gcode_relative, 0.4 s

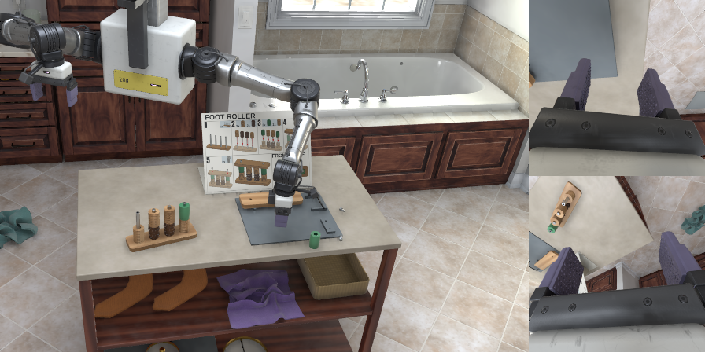R 590 -49 509, 0 0 -100, 0 -100 0, 94. L 411 607 118, 0 -1 -100, 98 18 0, 58. Base. Camera 1970 786 1281, -83 -13 -54, -21 97 9

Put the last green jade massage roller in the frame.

T2 G91 G1 X-23.9 Y90.0 Z-12.3
